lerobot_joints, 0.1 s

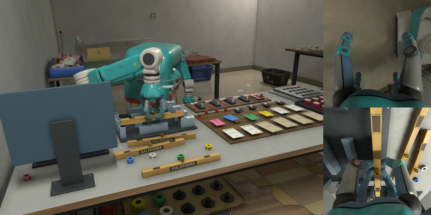R joints -53 72 76 117 96 -111 103, 172 -604 891, -3 -3 -100, -22 -97 4, 18, tips 0 -15 121, 16 0 121, 0 16 121, -16 0 121. L joints -6 84 -51 134 -148 56 9, 147 400 545, -1 1 -100, 57 -82 -1, 126, tips 0 73 123, 73 0 123, 0 -73 123, -73 0 123. Torso joints 283. Base. Camera 444 -1483 1241, -25 91 -33, 97 24 -4
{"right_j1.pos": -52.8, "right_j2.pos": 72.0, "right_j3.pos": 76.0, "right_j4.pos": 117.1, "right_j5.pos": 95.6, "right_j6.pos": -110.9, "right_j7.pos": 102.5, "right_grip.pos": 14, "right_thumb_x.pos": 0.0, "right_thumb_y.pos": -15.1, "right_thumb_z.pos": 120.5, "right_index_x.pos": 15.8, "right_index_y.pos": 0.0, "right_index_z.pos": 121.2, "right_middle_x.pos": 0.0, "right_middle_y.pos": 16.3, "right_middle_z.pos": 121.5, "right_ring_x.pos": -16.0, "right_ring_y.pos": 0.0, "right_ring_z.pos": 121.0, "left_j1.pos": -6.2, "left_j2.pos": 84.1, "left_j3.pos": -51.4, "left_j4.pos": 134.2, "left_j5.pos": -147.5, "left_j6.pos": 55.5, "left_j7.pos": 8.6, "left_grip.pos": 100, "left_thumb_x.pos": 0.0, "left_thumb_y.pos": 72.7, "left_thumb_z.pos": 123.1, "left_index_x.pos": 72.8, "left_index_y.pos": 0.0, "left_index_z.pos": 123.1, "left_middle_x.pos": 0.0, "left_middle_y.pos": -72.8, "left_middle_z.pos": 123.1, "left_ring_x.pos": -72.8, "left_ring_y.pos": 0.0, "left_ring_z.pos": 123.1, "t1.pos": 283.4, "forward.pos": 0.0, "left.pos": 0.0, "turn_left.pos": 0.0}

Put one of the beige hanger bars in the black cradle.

{"right_j1.pos": -52.4, "right_j2.pos": 70.9, "right_j3.pos": 75.5, "right_j4.pos": 117.7, "right_j5.pos": 95.0, "right_j6.pos": -109.9, "right_j7.pos": 102.2, "right_grip.pos": 3, "right_thumb_x.pos": 0.0, "right_thumb_y.pos": 5.9, "right_thumb_z.pos": 107.5, "right_index_x.pos": -22.0, "right_index_y.pos": 3.0, "right_index_z.pos": 85.4, "right_middle_x.pos": 1.0, "right_middle_y.pos": -22.5, "right_middle_z.pos": 82.6, "right_ring_x.pos": 20.0, "right_ring_y.pos": 4.0, "right_ring_z.pos": 92.0, "left_j1.pos": -6.3, "left_j2.pos": 84.1, "left_j3.pos": -51.4, "left_j4.pos": 134.2, "left_j5.pos": -147.6, "left_j6.pos": 55.5, "left_j7.pos": 8.6, "left_grip.pos": 100, "left_thumb_x.pos": 0.0, "left_thumb_y.pos": 72.7, "left_thumb_z.pos": 123.1, "left_index_x.pos": 72.8, "left_index_y.pos": 0.0, "left_index_z.pos": 123.1, "left_middle_x.pos": 0.0, "left_middle_y.pos": -72.8, "left_middle_z.pos": 123.1, "left_ring_x.pos": -72.8, "left_ring_y.pos": 0.0, "left_ring_z.pos": 123.1, "t1.pos": 283.4, "forward.pos": 0.2, "left.pos": 0.0, "turn_left.pos": 0.0}
